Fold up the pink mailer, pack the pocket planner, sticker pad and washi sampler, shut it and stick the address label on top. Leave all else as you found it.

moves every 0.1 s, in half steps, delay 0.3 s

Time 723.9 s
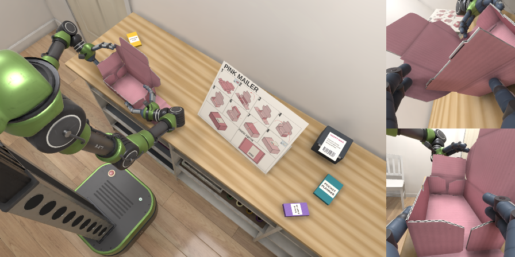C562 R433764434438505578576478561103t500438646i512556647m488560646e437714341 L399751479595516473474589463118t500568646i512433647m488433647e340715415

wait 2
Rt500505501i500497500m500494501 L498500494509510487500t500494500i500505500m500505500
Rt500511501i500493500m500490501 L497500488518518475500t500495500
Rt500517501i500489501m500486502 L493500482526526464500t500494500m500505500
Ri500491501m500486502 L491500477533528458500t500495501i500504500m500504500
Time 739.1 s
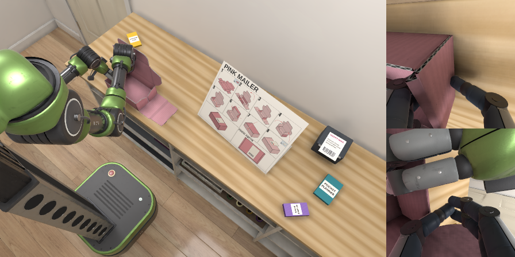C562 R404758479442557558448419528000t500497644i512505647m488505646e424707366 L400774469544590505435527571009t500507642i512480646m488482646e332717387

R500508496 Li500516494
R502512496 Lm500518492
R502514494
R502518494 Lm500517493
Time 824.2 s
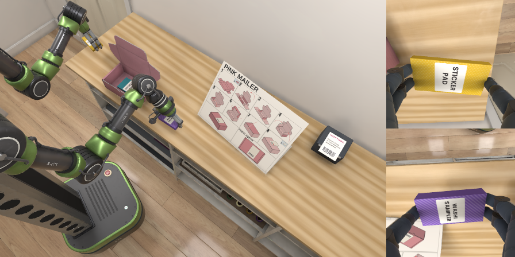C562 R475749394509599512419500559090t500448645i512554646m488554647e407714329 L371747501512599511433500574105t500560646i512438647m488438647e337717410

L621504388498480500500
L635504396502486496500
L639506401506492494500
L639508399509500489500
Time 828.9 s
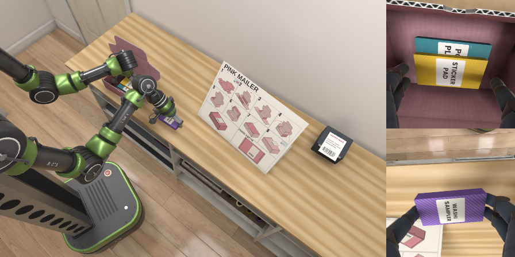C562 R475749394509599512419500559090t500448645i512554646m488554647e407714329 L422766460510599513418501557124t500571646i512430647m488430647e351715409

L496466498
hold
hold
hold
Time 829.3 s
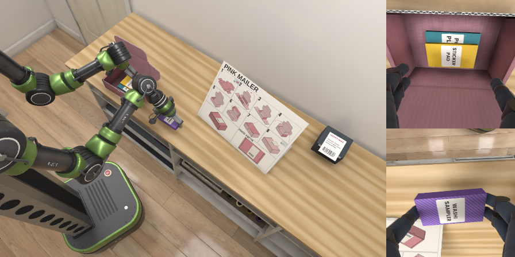C562 R475749393509599512419500559090t500448645i512554646m488554647e407714329 L422753460516597517422502562124t500571646i512430647m488430647e348716408

B499501501
L498498498500500498500 B497501509
B493500524
B489499541
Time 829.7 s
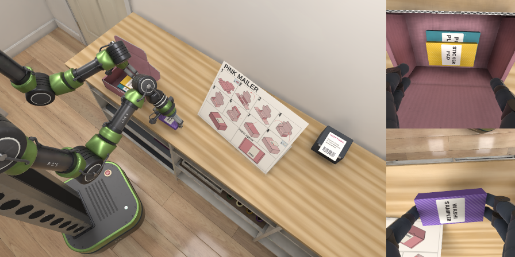C562 R475749394509599512419500558090t500448645i512554646m488554647e406714329 L421753460516597517422502562124t500571646i512430647m488430647e348716408

B485500555
B482500565
B480499570
L498500500 B481499569
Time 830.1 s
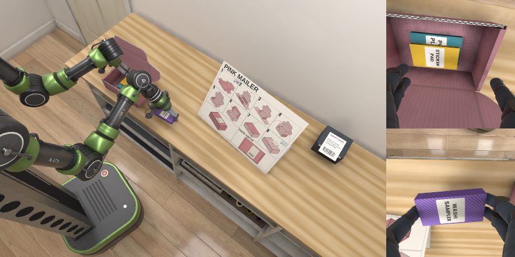C562 R466749405507599513413500550090t500448645i512554646m488554647e404714333 L406753465514597519416502554124t500571646i512430647m488430647e337716405

B483499564
B486500554
B489500540
B494500523
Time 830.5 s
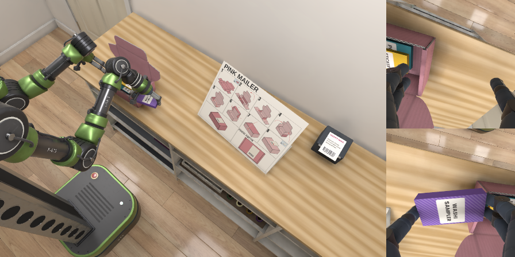C562 R444749423505599514405500531090t500448645i512554646m488554647e399714340 L374753470511597521407503536124t500571646i512430647m488430647e319716398

hold
hold
hold
hold
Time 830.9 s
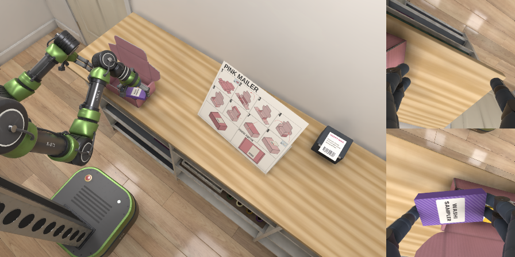C562 R435749429504599514403500524090t500448645i512554646m488554647e397714343 L361753470509597522404503528124t500571646i512430647m488430647e313716394

hold
hold
R489498509500504500500 L508498499494510498500t500493500i500508500m500506500
R480500525500510500500 L522500501488522495500t500489500i500512500m500511500
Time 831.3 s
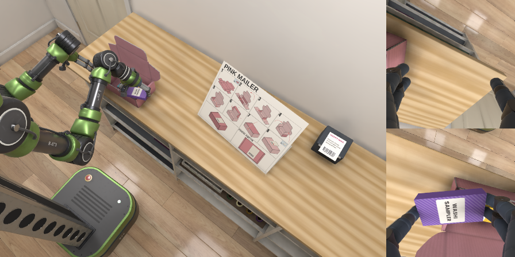C562 R436749429504599514403500524090t500448645i512554646m488554647e397714343 L362753470509597522404503529124t500571646i512430647m488430647e313716394

R471500540500516500500 L538498506481538491500t500489500i500511500m500510500
R467500550500520500500 L546496509477550488500t500489499i500511499m500510499
R460500558500522500500 L551490511475562486500t500489500i500511500m500510500
R456500563502526500500 L553482513475570484500t500489500i500512500m500510500
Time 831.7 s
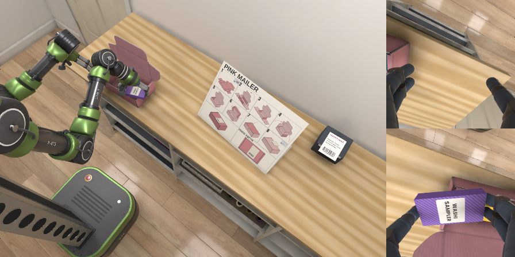C562 R433749433504599514404500529090t500448645i512554646m488554647e397713346 L366753471514598514409507540101t500559646i512442647m488441647e314715396

R458502565502528500500 L553476517479576483500t500488500i500513500m500511500
R460504566502530500500 L553470523483580481500t500489500i500512500m500511500
R466510564500528500500 L548466529489582481500t500489500i500512500m500511500
R470516562500524500500 L546462535495582482500t500488500i500512500m500511500
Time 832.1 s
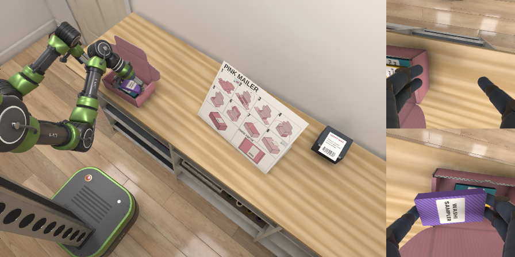C562 R428750441506599514409500541090t500448645i512554646m488554647e396710356 L373751472522597495427520566077t500547646i512454647m488452647e317714401

R474526560500520500500 L539458543501582482500t500488500i500512500m500512500
R478534557502516500500 L537454548507580480500t500488500i500512500m500512500
R483548541 L532448558513580481500t500494500i500505500m500512500
R490560523 L530446564519578479500t500494500i500505500m500506500
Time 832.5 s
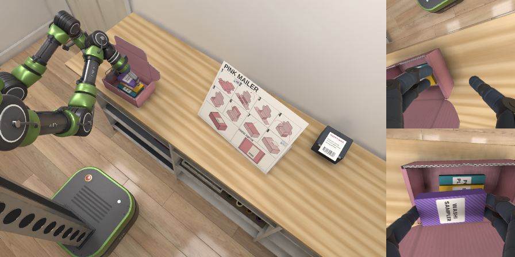C562 R422753453509599512416501554090t500448645i512554646m488554647e395703368 L382745478526594478471529591046t500531646i512470647m488467647e321711408

R495566508 L526446568525572482500t500498499i500501500m500501499
R498562502 L524446566529566482500t500494498i500505499m500503498
R498552500 L520452559529554484500t500499500i500501500m500502500
R500542498 L515458551525542488500
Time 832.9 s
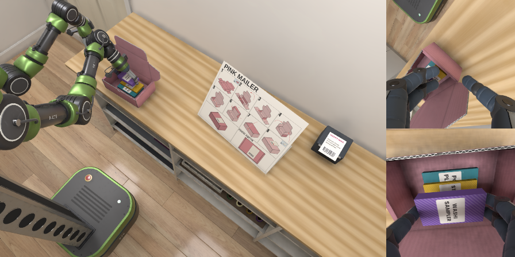C562 R421761458509599513418500557090t500448645i512554646m488554647e395699374 L386738487526593475509523597033t500525646i512476647m488475647e323708416

R500526498 L510472533517526491500
L505484516
hold
hold
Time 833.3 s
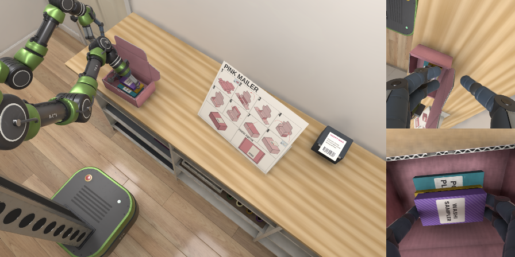C562 R420769458509599513418500557090t500448645i512554646m488554647e395699376 L389731497527594482537508593031t500524646i512477646m488476647e324706421

R500498496
hold
hold
hold
L502500496
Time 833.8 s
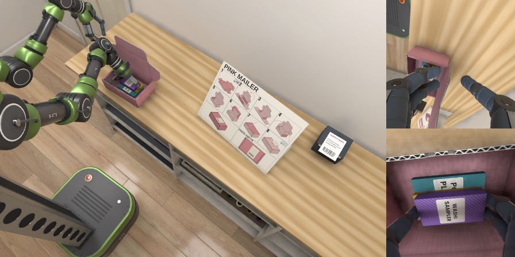C562 R420770458509599513418500557090t500448645i512554646m488554647e395698376 L389731497528594482538506592031t500524646i512477646m488477647e324706421

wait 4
Rt500509500i500493500m500493500
Rt500501500i500500501m500500501
Rt500498500i500501500m500501500
Rt500497500i500502500m500502500
Rt500496500i500503500m500503500
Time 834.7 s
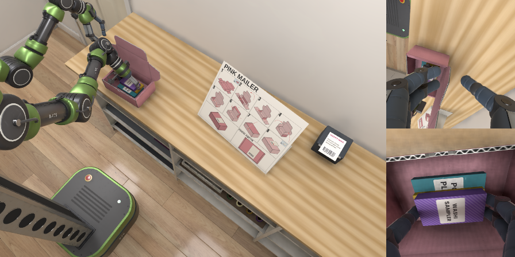C562 R420770458509599513418500557092t500447645i512556646m488556647e395699376 L390731497528594482538506592031t500524646i512477646m488477647e324706421

Rt500491500i500507500m500507500
Rt500493500i500505500m500505500
Rm500502500
hold
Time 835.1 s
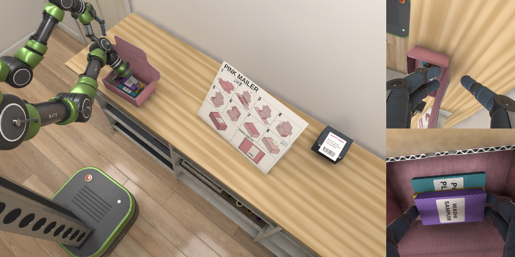C562 R420770458509599513418500557100t500442645i512559646m488559647e395699376 L390731497528594482538506592031t500524646i512477646m488477647e324706421

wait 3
R500496498
R500492498
R498476496
R497452492
R495426488
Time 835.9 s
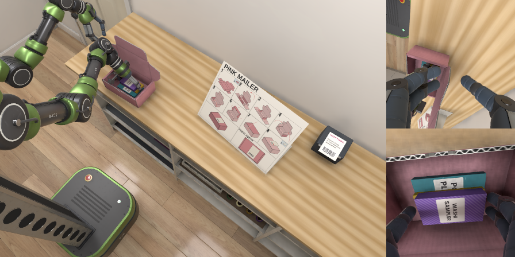C562 R420769458509599513418500557107t500437645i512562646m488561647e395699376 L390731497528594482538506592031t500524646i512477646m488477647e325706421

R493406484
R493412486
R495440490
hold
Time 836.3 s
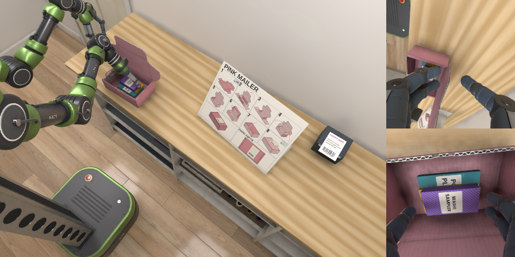C562 R420758457509599513418500557107t500437645i512562646m488561647e394700373 L390731497528594482538506592031t500524646i512477646m488477647e325706421

hold
hold
hold
R519484487500496506500t500504500i500495500m500497499
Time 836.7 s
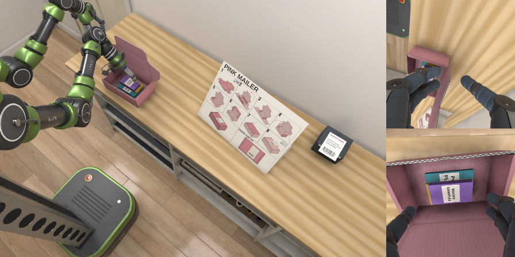C562 R419753456509599513418500557107t500437645i512562646m488561647e394701372 L390731497528594482538507592031t500524646i512477646m488477647e325706421

R540468476501490512500t500512500i500487500m500489499
R567450462503482518500t500512500i500487500m500489500
R583438449504474524500t500512500i500487500m500488500
R590430436504464528500t500512500i500487500m500487500
